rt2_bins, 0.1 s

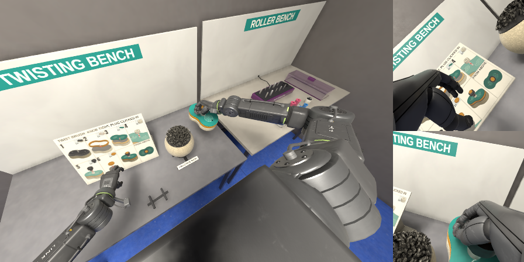R 536 -299 304, 27 51 -82, 96 -11 24, 0, tips 14 45 101, 17 52 103, 4 46 102, -10 58 99, -22 61 91. L 469 149 191, 43 -7 -90, -84 32 -43, 41, tips 12 -12 104, 20 -66 106, 5 -67 105, -8 -34 55, -18 -33 50. Base. Head -31 52. Camera 118 -40 789, 52 -32 -79, -52 -85 0

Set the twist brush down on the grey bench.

0 133 120 113 131 132 115 255 128 128 128 128 128 128 128 128 128 128 128 128 128 128 128 128 128 128 128 128 128 124 128 128 128 128 128 128 128 128 128 128 128 128 128 128 128 128 128 128 128 128
